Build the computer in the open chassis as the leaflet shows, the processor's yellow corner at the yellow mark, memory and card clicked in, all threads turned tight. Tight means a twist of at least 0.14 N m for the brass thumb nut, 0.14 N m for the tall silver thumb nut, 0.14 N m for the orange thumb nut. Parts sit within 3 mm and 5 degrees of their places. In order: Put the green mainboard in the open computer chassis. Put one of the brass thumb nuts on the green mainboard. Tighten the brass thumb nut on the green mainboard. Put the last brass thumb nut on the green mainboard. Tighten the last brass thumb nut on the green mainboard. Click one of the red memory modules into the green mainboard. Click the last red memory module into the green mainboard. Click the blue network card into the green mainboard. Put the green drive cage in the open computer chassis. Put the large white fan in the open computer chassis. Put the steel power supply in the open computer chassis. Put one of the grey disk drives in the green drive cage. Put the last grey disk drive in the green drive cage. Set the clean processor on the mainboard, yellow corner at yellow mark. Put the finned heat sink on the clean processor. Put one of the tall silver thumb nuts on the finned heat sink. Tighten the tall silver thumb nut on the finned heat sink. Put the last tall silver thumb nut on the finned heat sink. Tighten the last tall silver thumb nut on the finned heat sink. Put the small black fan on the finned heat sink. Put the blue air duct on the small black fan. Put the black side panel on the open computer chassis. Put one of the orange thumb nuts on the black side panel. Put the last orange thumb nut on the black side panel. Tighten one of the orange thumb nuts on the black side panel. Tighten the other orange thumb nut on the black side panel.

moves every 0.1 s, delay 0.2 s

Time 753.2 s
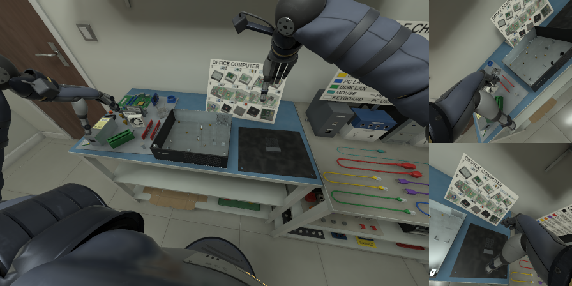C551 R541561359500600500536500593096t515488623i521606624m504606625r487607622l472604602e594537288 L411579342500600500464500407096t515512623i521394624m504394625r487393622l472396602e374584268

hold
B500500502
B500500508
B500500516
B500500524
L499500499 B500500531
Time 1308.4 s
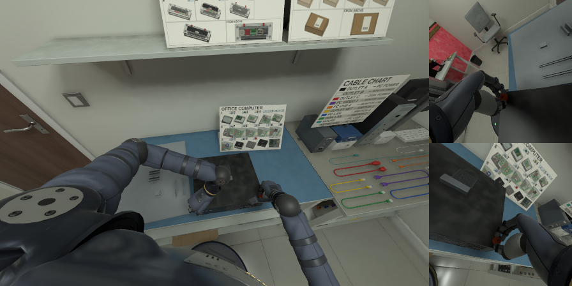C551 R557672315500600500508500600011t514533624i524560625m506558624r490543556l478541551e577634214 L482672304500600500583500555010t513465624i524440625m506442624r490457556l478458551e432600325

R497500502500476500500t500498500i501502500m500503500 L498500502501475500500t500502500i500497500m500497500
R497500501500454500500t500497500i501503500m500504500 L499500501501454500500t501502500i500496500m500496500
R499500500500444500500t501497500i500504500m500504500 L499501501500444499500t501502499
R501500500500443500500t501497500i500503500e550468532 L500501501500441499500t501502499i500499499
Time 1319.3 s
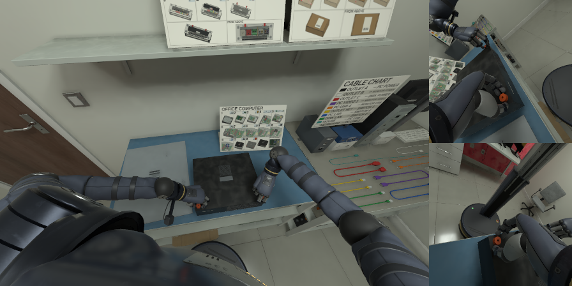C551 R557672315500600500450500413024t514527624i524566625m507566625r490540566l478539559e594607269 L482673304500600500401500485024t514473625i524434625m506433625r490460566l479461559e385595289

hold
hold
Rt501503501i500495500m500495500 Lt501494500i500505500m500505500
hold
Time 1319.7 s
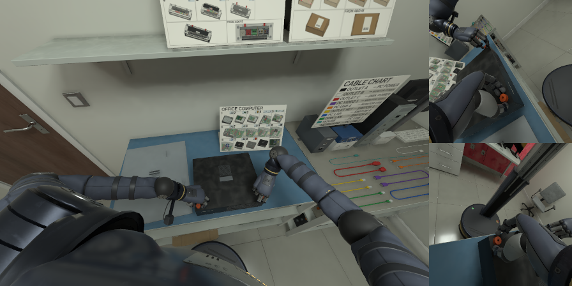C551 R557672315500600500450500414024t514527624i524566625m507566625r490540566l478539559e594607269 L482672304500600500401500485024t514473625i524434625m506433625r490460566l479461559e385595289

Rt500504500i500495500m500495500 Lt500494500i500505500m500505500
R500500500500503500500t500505500i500497500m500497500 L500500500500502500500t500495498i500501499m500501499
R500500500501516500500t500506498i499497499m500497499l501500500 L501500500500516500500t501485495i499505498m500505498r500500498l500500498
R500500500501530500500t501514496i499494498m499494497r500500497l501501498 L501500500500531500500t503477491i498510496m499508496r500500497e509492526
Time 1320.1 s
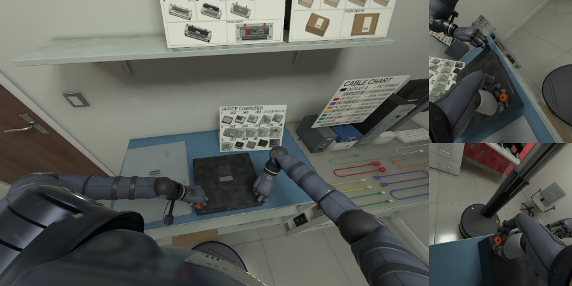C551 R557672315500600500448500414015t515531624i524561626m507561625r490540566l478539559e594607268 L482672304500600500401500487015t515469625i524439625m506439625r490460566l479461559e385595290

R501501500500538500500t502514495 L501500501500538500500t504471487i498513495m499512494l501500497
R501500500500542500500t502510497m500497499r500500497l501500497 L501500500499542500500t504467484i497517493m499513493r500500497
R500500499500545500500t503512496i498493498m500496499r500500497l501500498 L501499500499546500500t504466484i497519493m500513494r500500497l501499498
R499500499500550501500t503515495i498492497m500495498l500500498 L501499499500550500500t503467484m500513494l500500498
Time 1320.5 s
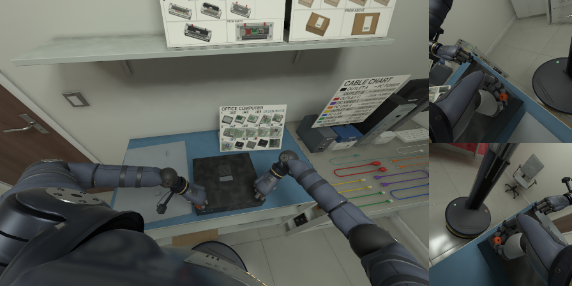C551 R557672315501600500412501452011t514533624i524561625m506558624r490540563l479540557e600611257 L482673304500600500408500538010t516465623i524439625m505441623r490460563l479461556e390592300

R500500499501555500500t503517494i498492497r500500497l500500498e517510451 L501499499500555500500t503469485i497518493m500512494r500500497l500500498
R500500499501558500500t504519493i498491497m500494497r500500497l500500498 L501500499499558500500t502473488i497515495m500511495l500500498
R499500499501557500500t504521492i498490496m499493496l500501498e499516450 L500500499499559501500t501478491i498512496m500508496r500499497l500499498
R498500499501557500500t504522492i498488496m499492496r500501497l500501498e482524452 L500499499500558501500t500482493i498510496m500506497r500499497l500499498
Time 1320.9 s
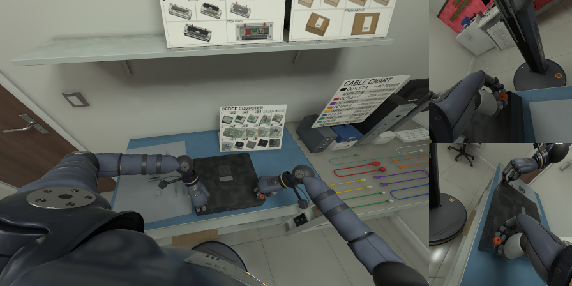C551 R557672315501600499405501530011t514533624i524560625m506558624r490540560l479540554e607616237 L482673304501600500463500593010t516465624i524439625m506441624r490460560l479460554e404598311

R498500500501557500500l500501498 L499500499500557501500t500485495i498509497m500505498
R498500500501557500500i498489496l500501498e456530464 L499500499500557500500t499487496m500504499r500499498l500499499
R498500501501557500500 L499500500500558501500t500486495m500504498l500499499
R498500501500552499500t504520492i498491496m500494497r500501499 L499500500501552501500t500484494i499510497m500505498r500499499
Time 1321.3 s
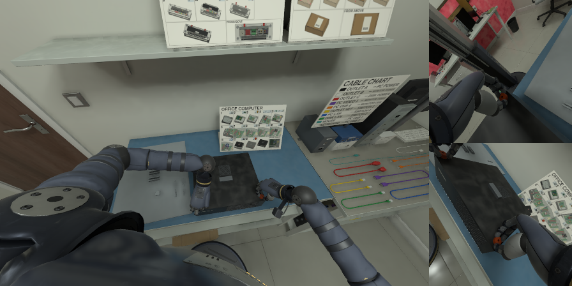C551 R557673315500600500459500591010t514534624i524559625m505557624r490541557l478541552e595627219 L482673304501600500546500589011t515466624i523439625m506441624r490459557l478459552e422602320

R499500501500532499500 L499500501501531501500i499509497r500498499
Rt505519493i498491497m501495498r500502499 Lt501481493i499510496m500506497
Rt505520493i498490497m501493497 L499500501500501500500
Rt505521492i498489496m500493497 Lt502479493i498511497m500508497
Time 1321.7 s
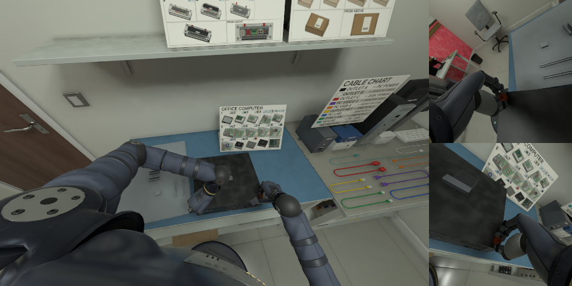C551 R557673315499600500508500600010t514534623i524560625m505558624r490542556l478542551e578634214 L482673304500600500583500556011t514466624i524440625m506441624r490457556l478458551e432602324

Lt503478492i498511496
Rt503515495i499492497m500495498 Lt502484495i498508498m500506498
Rt501504499i500498500m500499500 Lt500495499i499502499m500502499e501496503
R498500501499494499500t500499500i500501500m501501500 L499500501500494500500t500501500i500499500m500499500e500492506
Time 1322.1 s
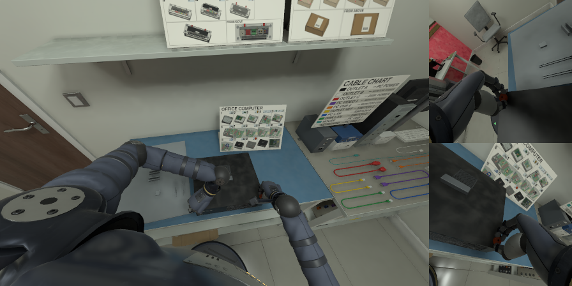C551 R557673315499600500508500600010t514534624i524560625m506558624r490543556l478542551e578634214 L482673304500600500583500556011t514466624i524440625m506441625r490457556l478458551e432602324

R498500501499474499500t500498500i499503500m500503500 L499500501500473500500t500502500i500498500m500497500
R498500501500453500500t500497500i499504500m500504500 L499500501500453500500t500503500i501497500m500496500e472496493
R499500501500444500500t500497500i500504500m500504500 L500500500500443500500t501503499i500497499
R500500500500443500500e548469534 L500500500500441500500e457501480
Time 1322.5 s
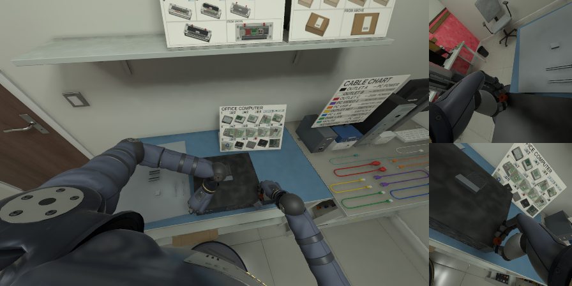C551 R557672315500600500471500596017t514530624i523563625m506561624r490543556l478542551e591629217 L482673304500600500558500581017t513469624i524438625m506438625r490457556l478458551e426599323

R501500500499443501500 L499500500500442499500t501502500i500499500m500499500r500502502l500501502
R501500500499443501500t500499500m500502500r500499502l500499501 L499500501500442499500i500499501m500498500r500501504l500501503
R501499500500442501500i500501500r500498506l501498505e502485548 L500500501500440499500t501501501i500499501r500502507l501503504
R500499500500440501500t501499500m500502501r500499505l500499504 L500500500500439499500l501501505
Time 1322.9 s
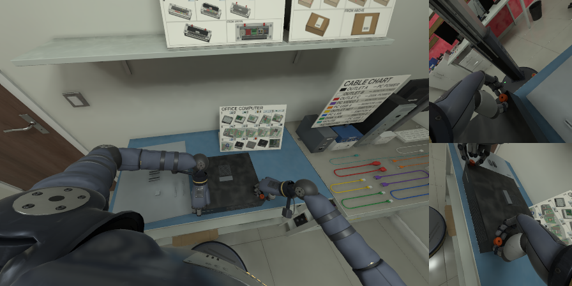C551 R557673315501600500409501542021t514528624i524565625m506563624r490543556l478541551e606617234 L482673304499600500477499597022t514472624i524435625m506435625r490458558l478459553e408598314

R498499500500442501500m500502501r500499503l500499503 L499499500500442499500i499499500r500500504
R499499500499446500500r500500502l500500502 L499499501500446499500r500500502l500500503
R499500500499451500500 L501499501500450499500r500500502e473492472
R500500500499456500500r500500502l501500502 L501499500500455499500l500500502e480501469
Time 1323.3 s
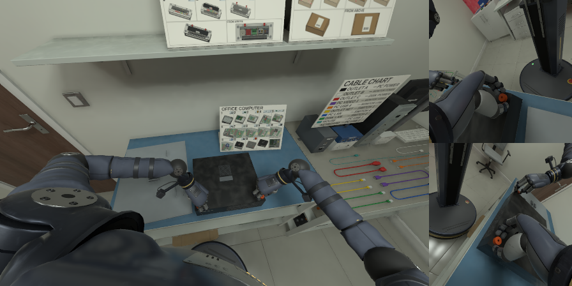C551 R557672315500600501408500461024t515527624i524566625m506566625r490541561l478540556e602612254 L482673304499600500412499548023t515472625i524434625m506434625r490459564l479461557e392593303

R500500500499459499500r500500502 L501499499500459499500r500500502
R500499500500467499500l500500502 L501499500501466499500r500501501
R500499500500482500500r500500502l500500502 L500498501501481499500
hold
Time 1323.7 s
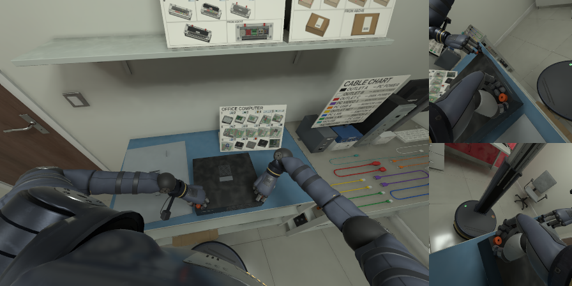C551 R557672315500600501446500416024t515527624i524566625m506566625r490541564l479540558e594607267 L482673304499600500400499491024t515472625i523434625m506434625r490459566l478461559e386595290

L501500500
Rr500499501
Rt500503500i500497500m500495500 Lt500494500i500504500m500504501
L500499500
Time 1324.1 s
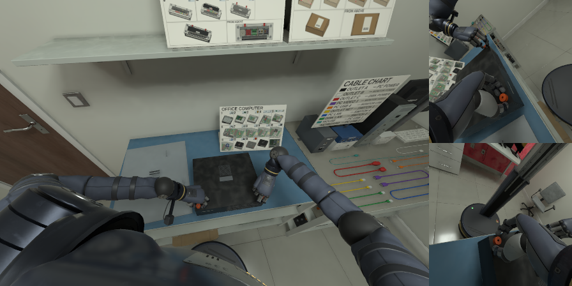C551 R557672315499600500450500414024t515527624i524566625m506566625r490541565l478540559e593607268 L482673304500600500401500485024t515472625i523434625m506434625r490460566l478461559e385595289

R500500499500500499500i500496500m500495500 Li500504500m500504500
R500500500t500503500i500496500m500497500 Lt500497499i500501500m500501499
R500500500500506500500 L501500500500506500500t501487496i500504499m500505498r500500499l501500499
R500500500500521500500t500503500 L501500500500521500500t502483494i499506498m500506497r500500497l501500497
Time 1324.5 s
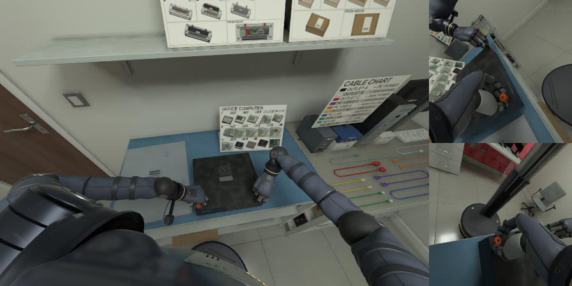C551 R557672315500600500450500414016t515530624i524562625m506561625r490540566l479540559e594607268 L482673304500600500401500485016t515469625i523438625m506438625r490460566l478461559e385595289

R501500500500534500500t500504499m500498499 L501500500500534500500t501485495m500505498e510491528
R501501500500541501500t501509498i499496499m500495498r500500497l500500498 L501499501499541500500t501483494i499506498m500506498r500500497
R501501500500545501500t502510497l501500497 L502499500499545500500t501480493i499509497m500508497r500500497l500500498
R500500499500547500500t503511497i499494498m500495498r500500497 L502499500500548500500t502476490i498511496m500510495l500500498
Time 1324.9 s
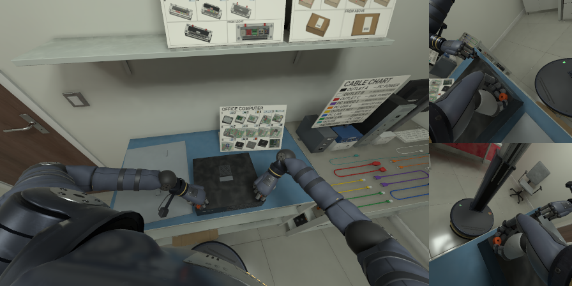C551 R557672315500600500417500444013t514532624i524561625m506559625r490540565l478540559e599611259 L482673304499600500404499529012t516466624i523439625m506440624r491460563l479461557e389592299

R500500499500551500500t503513495i498493497m500495497r500500497l501501498 L501499499499552500500t502474489i498512496m500510495r500500497l500499498
R500501499501556500500t504516495i498491497m499493497l500500498 L501499499499557500500t502473488i498512495m499511494r500500497l501499498
R500500499501557500500t504519494i498491497m499493497r500500497l500500498 L501499499499558500500t502474489m499511495l500499498
R500500498501556500500t504521492i498490496m499492496r500500497l500500498 L501499499499557500500t502476490i498511496r499499498l500499498
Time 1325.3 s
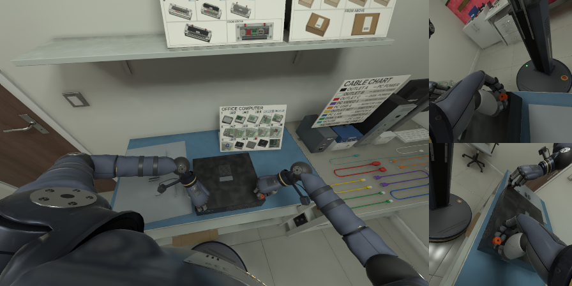C551 R557673315501600499401501517011t514533623i523560625m506557624r491540561l479540556e605616240 L482673304500600500451500587011t516465624i524439625m506440624r491460559l479460554e402598309

R499500499501555500500t504522492i498489496l500501498 L500499499500556500500
R498500499501554500500i498488496r500501497l500501498 L500499499500555501500t502477490m500509496l500499498
R498500500501555500500t505521492l500501498e458529467 L500499499500555501500t501478491i498510496m500508496r500499499
R498500500501556500500 L499499499500556501500t501479492
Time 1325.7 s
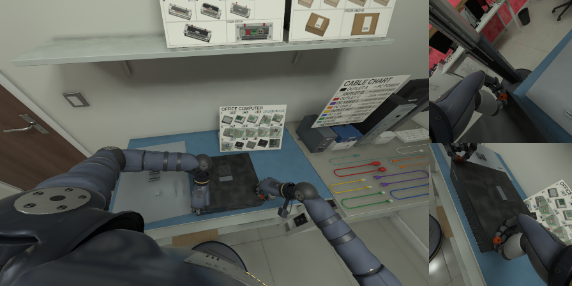C551 R557673315500600499446501584010t514534624i523560625m505557624r491540558l479541553e601623222 L482673304501600500531500595010t516465624i524439625m505441624r490459557l478459552e419602318

R498500500501548499500t505521492i499489496m500493497r499501499l500501499 L499499500500549501500t501480492r500499499
R498500500500527499500 L499499500500527501500t502479492i498510497r500498499
R498500501500509499500t505519493i499490496r499501499
R498500501t505518493m500493497r500502499
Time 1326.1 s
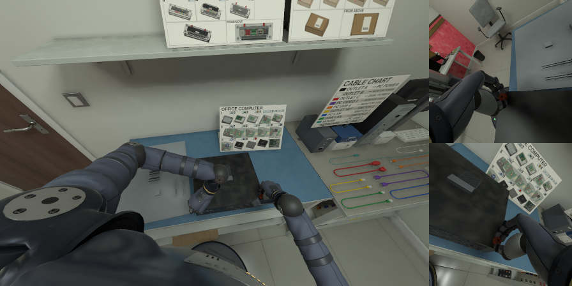C551 R557673315499600500507500600010t514534623i524560625m506557624r490541557l478542551e581633215 L483673304500600500582500557010t515465624i524439624m505441624r490458556l478458551e432602323

Rt506517494i498491497m500494498
Rt503511497i499495499m500497499r500501500 L498499500500500500500t501487496i499506498m500505498e500496503
Rt500502500i500499500m500499500r500499500 Lt500498500i500501500m500501500e501494505
R498500501500490499500t499499500i500501500m500501500 L499499500500491500500t500501500i500499500m500499500e498492505
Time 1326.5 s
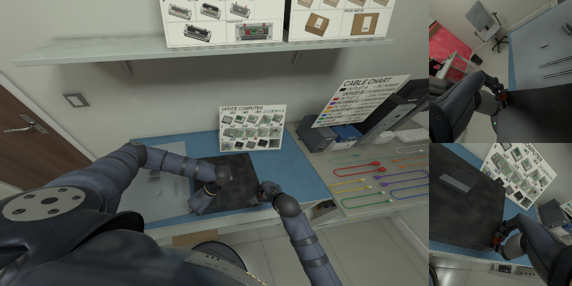C551 R557673315499600500509500600011t514533624i524560625m506557624r490543556l478542551e580633214 L482673304500600500583500556011t515465624i524439625m505441624r490457556l478458551e432602324

R498500501500468499500t500498500i500502500m500503500r500499500 L499499500500469500500t500502500i500497500m500497500
R498501500499451500500t500497500i500504500m500504500 L499500501500451500500t501502499i500496500m500496500
R500500500499445500500m500504500e556468528 L500501500500445500500t501502499i500496500m500496500
R501500500500445501500t500498499m500503499 L500500500500445499500t501502499i500499500m500498500
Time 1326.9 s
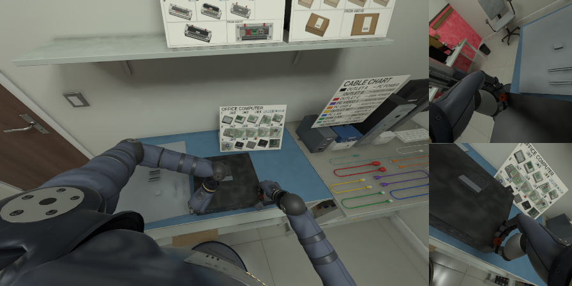C551 R557673315501600500468501595017t513530624i524562625m506561625r490542556l478542551e595627219 L482673304500600500554500584017t514469624i524436625m505438624r490457556l478458551e426600323

R501499500500446501500t500499500m500503500r500499502l500499501 L499500500500445499500t500501500
R501499500500445501500t501499500i500501500r500499504l501498503e512482542 L499500500500445499500t500503500m500499500r500502504l500502504
R500499500500443501500m500502501r500499503l501497504 L500500500500443499500t500502501i500499501m501499501l500501503
R498499500500441501500i500501500r500499506l501499505 L500500500500442499500t500502501m501498501r500502507l501502506
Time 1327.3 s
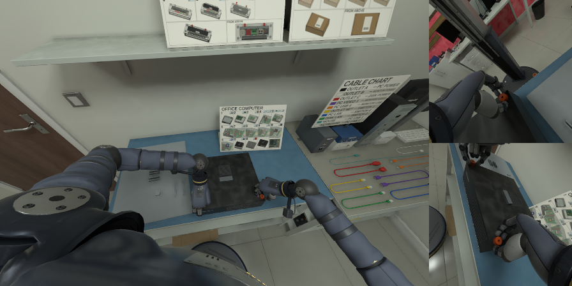C551 R558673315501600500409501542022t513528624i524565625m506564624r490541558l478541553e608616234 L482673304499600500475500597020t515471624i524435625m505436624r490458557l478459551e408598314

R499499501499444500500m501502500l500499504 L499500500500445499500i500499500r500500504
R499499501499449500500t501500500i499501500r500500504l500500503 L499499500500450499500r500500504l500500503
R499499500499453500500m500501500r500500502l500500502 L500499500501453499500l500500502
R500500499499457500500r500500502 L501499499501457499500r500500502l500500502e480499471
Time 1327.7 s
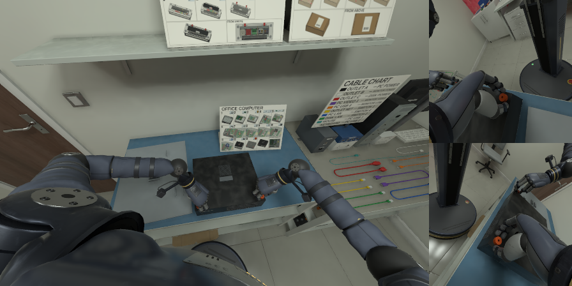C551 R557672315500600500407500463023t514528624i524566625m506566625r490540564l479539558e603611255 L482673304499600499413500549024t515473624i524434625m506434625r490459563l479461557e393593303

R500500500500459500500l500500501 L501499498500460499500r500500502
R500500500500464500500 L500500499500465499500e488511467
R500499500499479499500 L500499500501479499500r500501501
L500499500501492500500
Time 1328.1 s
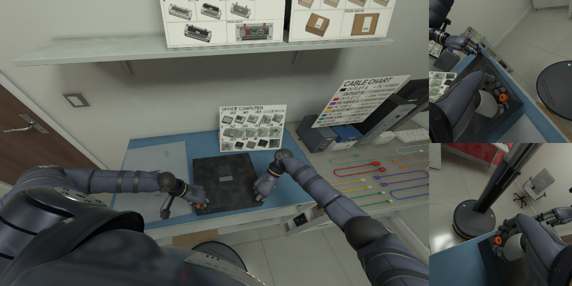C551 R557673315499600500445500417024t515528624i523566625m506567625r490540566l478539559e595607267 L482673304500600499400500492024t515473625i524434625m506434625r490459566l479461559e386595291

hold
R501501500500500500500
hold
L500500499
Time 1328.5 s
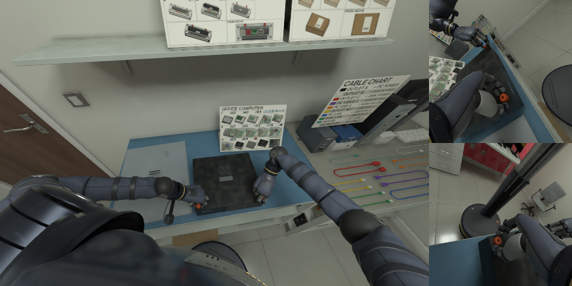C551 R557673315500600500450500414024t515528624i523566625m506567625r490540566l478539559e594606269 L482673304500600500401500485024t515473625i524434625m506434625r490460566l479461559e385596288

hold
Rt500499500 Lt500499500m500501500
Rt500503500i500496500m500496500 Lt500494500i500504500m500505500
R500499500
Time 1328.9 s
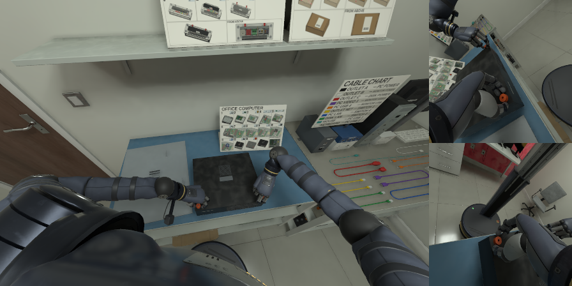C551 R557673315500600500450500414024t515528624i523566625m506567625r490540566l478539559e594606269 L482673304500600500401500485024t515472625i524434625m506434625r490460566l479461559e385596288

Ri500496500m500496500 Lt500495500i500505500m500505500
Rt500503500i500496500m500496500 Lt500498499i499500500m500501500
R500500500500511500500 L500500500500511500500t501489496i499504499m500504498r500500498l500500499
R500500500500527500500t500503500i501500500 L501500500500527500500t502481493i499507497m500507496r500500497l500500497
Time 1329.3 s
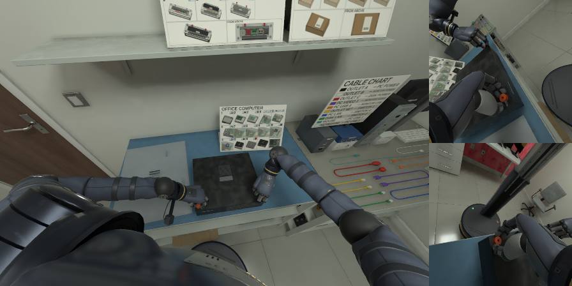C551 R557672315500600500450500414016t515531624i523562625m506562625r490540566l478539559e594606269 L482673304500600500401500485015t515469625i524438625m506439625r490460566l479461559e385596288

R500501500500536501500t500504499i500497499m500499499 L501500501500536500500t502485495i499507498m500506497r500500497l501500497
R501501500500541501500t502510497i499495498m500497498r500500498l501500498 L501499501500541500500t502480493i499509497m500508497r500500497
R501500499500545500500t503515495i498491497m500494497r500500497 L501499500500546500500t502475489i498512495m499510495r500500497l501499498
R500500498501549500500t504516495i498491497m500494498l501500497e520511457 L501499499499549500500t502471487i498515494m499512494r500500497l500500498
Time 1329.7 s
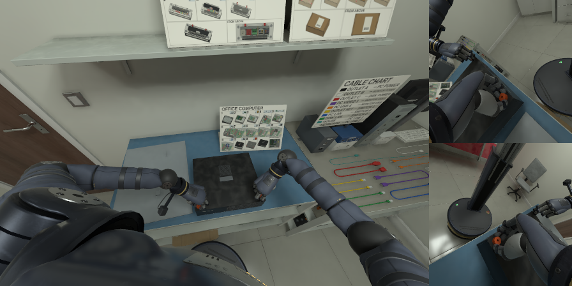C551 R557672315500600500415500448012t514532624i524561625m506559624r490540565l479539559e600610259 L482673304499600500406499533011t516465624i524439625m506441624r490460563l479461556e390592299

R500500498501553500500t504518493i498489496m500493497r500500497 L501499499499554500500t502470485i497515494m499513493r500500497l500500498
R500500498500557500500t505521492i498489496m500493497r500500497l501500497 L501499499499558500500t502469485i497516494m500514493r500500497l500500498
R499500498500557500500t505522492i498488496r500500497 L501499499499557500500t501470486l500499498
R498500498501555500500t506521492r500500497l500500498e490521451 L501499498500556500500t501473488i498515495m501512494r500499498l500499498
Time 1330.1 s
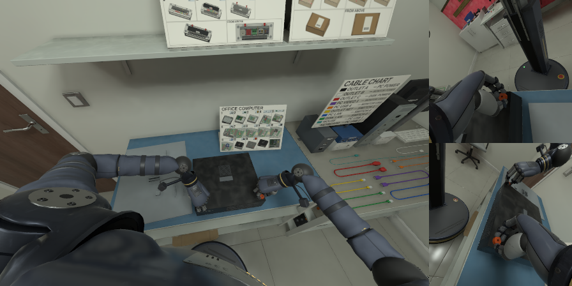C551 R557673315501600499403501523010t513534623i524560625m506557624r490540562l479539556e607615239 L482673304500600500457500590009t516464623i524439625m505441624r490460559l479460554e403598310

R498500498501554500500r500500497l500500498e475527454 L500499498500555501500t500475489i497514495m500511495
R498500498501555500500t506519493i498490496 L500499499500555501500t500479491i497511496m500509496l500499499
R497500499501555500500 L499499499500556501500t499481493i498509497m500508497r499499499l500499499
R497500500501556500500t507517494m499494497r499501499l500501499e434533476 L499500499501556501500t499484494m500507497
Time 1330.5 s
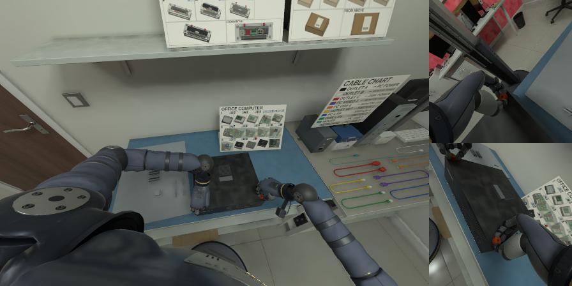C551 R557673315500600499451500587010t513534623i524560625m506558624r491539558l479539553e599625221 L482673304501600500537500593010t516465623i524439625m506441624r491459557l478459552e421602319

R497500500500543500500t507516494i498491497m499495498 L499499500501542501500i499509497r499499499
R497499500500521499500t507517494l500501499 L499499500500520500500t499485495i498507497m500507497r500498499
Rt507518494r500502499l500501499
Rt507519493i498489496m500495497 Lt500484495i498507498
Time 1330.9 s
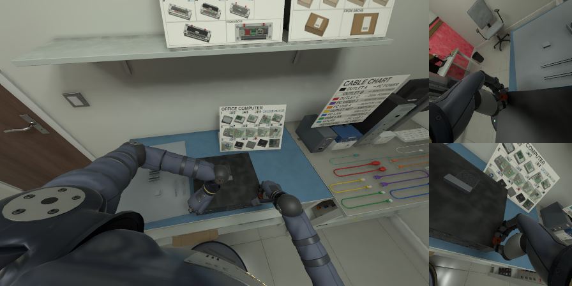C551 R558673315499600500508500600010t514533623i524560625m506557624r490540557l479540552e579634214 L482673304500600500583500556011t514466624i524440625m506441625r490458556l478458551e432602323

Rt506518493i498490496 Lt501482494i499508498
Rt503509498i499495499m500498499r500499500 Lt500492498i499504499m500504499
Rt499500500i501500500m500500501 Lt500501500i500500499m500501500e502495504
R497500501500484500500t500498500i500502500m500502500 L499500500500485500500t500502500i500498500m500499500e496491505
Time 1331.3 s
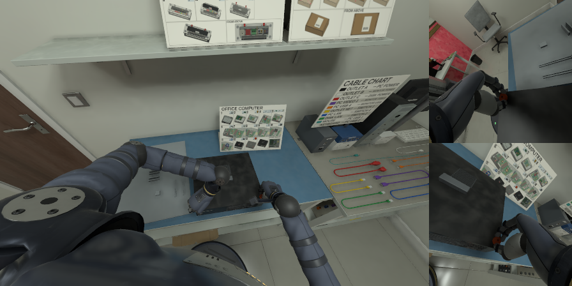C551 R557673315500600500509500600010t514533623i523560625m506557623r490541557l478541551e578634214 L482673304500600500583500556011t514466624i524439625m506440625r490457556l478458551e431602323

R497500501500461500500t500498500i500503500m500503500 L499500500500462500500t500503500i500497500m500497500
R498500500500447500500t501497500i500504500m500504500 L500500501500448500500t500503500i500496500m500496500
R500500500500445500500m500503500 L500500501500445500500i500498500
R501500500499446500500i500502500m500502500e538471536 L499500500500445500500t500502500m500497500r500501501l500501501
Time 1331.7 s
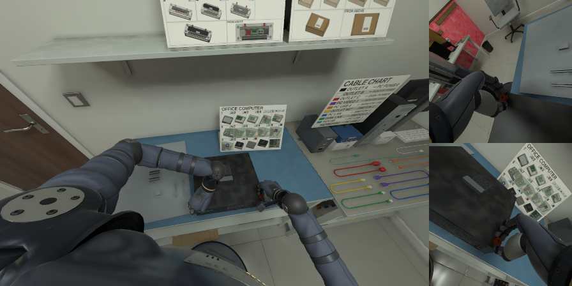C551 R556673315500600500462500592017t514530624i524563625m505561624r490541557l478541551e595627219 L482673304500600500549500587018t514470624i524436625m506437625r490457556l478458551e424600322

R501500500499446500500 L499500500500445499500t501502500r500500503
R500499500500444501500t501499500i500501500m500502501r500500503l501498502 L499500500500445499500i500499500m500498500r500501504l501502505
R500499500500442501500i500501500m500503501l500498505 L499500500500443499500r500503504l501501504
R499499500500441501500m501503501r500500507l500500504 L499500500500442499500r500502506l501502504
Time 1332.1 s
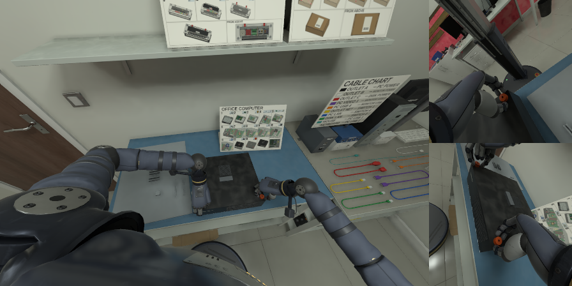C551 R557673315501600500407501536021t514528624i524565625m505563624r490540557l479541552e607616235 L482673304499600500470500595022t514472624i524435625m506434625r490458559l478460553e407598313

R498499501499444501500l500500503 L499500500500445499500l500501504
R498499501499449500500r500499503 L499500500501449499500l500500504
R499500500499453500500t500500501m500501500r500500502l500500502 L500499500501454499500r500500502l500500502e476494473
R500500499499457500500r500500502l500500502 L501499499500458499500r500500502l500500501e481504468
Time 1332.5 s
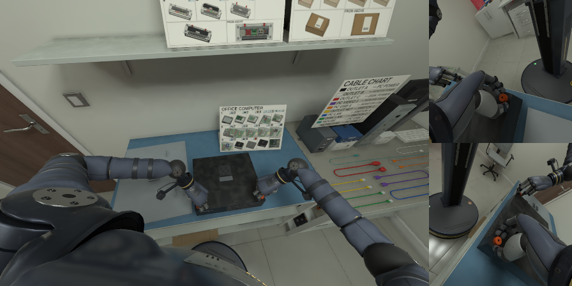C551 R557673315500600500410500457023t515528624i524566625m506566625r490540564l478539556e602611256 L482673304499600500410499543023t515472624i524434625m506434625r490460564l479461558e392593302

R500499499500460500500 L501500499500460499500
R500499500500470499500l500500502 L500500500501469500500
R500500500499485499500l501500501 L500499500501485500500
hold
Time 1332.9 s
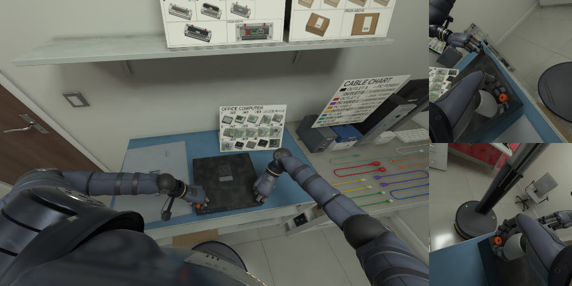C551 R557673315500600500446500416024t514528625i524566625m506566625r490540566l478539558e595607268 L482673304500600499401500489023t515472624i524434625m506434625r490460566l478461559e386595290

hold
hold
hold
Rt501505500i500496500m500496500 Lt500496500i500502501m500504500
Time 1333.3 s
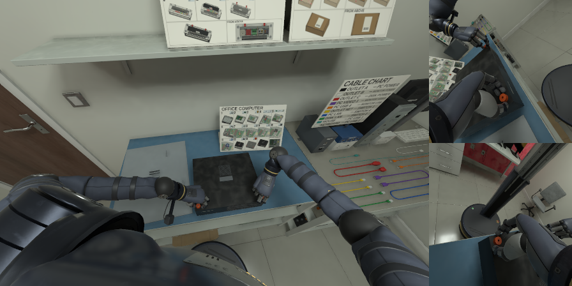C551 R557673315500600500450500414024t514528625i524566625m506566625r490540566l479540559e594606269 L482673304500600500401500485023t515472624i524434625m506434625r490460566l478461559e385595288

R499499500t501506500i500495500m500495500 Lt500495500i500503501m500505500
Rt500506500i500495500 Li500504500m500505500
R500500500501503500500t500502499i500499500m500500499 L501500500500503500500t500499500i500501500m500501500
R500500500501516500500t500508497i499498499m500498499r500500499 L501499500500516499500t501490497i499505498m500503498r500500499l501499499
